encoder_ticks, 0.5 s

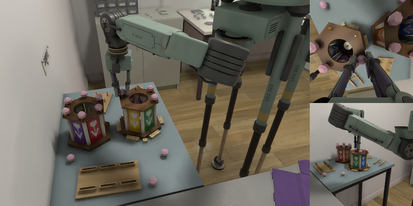R joints -33 112 77 116 64 91 -134, 581 -204 158, 0 0 -100, 75 -66 0, 24. Torso joints 617. Base. Camera 958 420 617, -53 -61 -59, -76 66 -1
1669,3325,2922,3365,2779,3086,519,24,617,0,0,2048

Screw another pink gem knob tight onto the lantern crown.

1678,3290,2904,3365,2800,3119,724,0,618,0,0,2048
